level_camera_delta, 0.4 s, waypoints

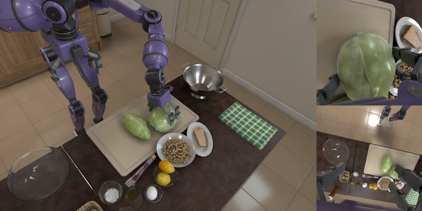R -255 528 605, 0 100 0, 74 0 68, 128. L 86 884 725, 25 95 -18, 78 -31 -54, 128. Camera 1714, 5 74 68, 100 -6 0

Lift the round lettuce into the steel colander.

R502501499500500500500 L518513498511499515490
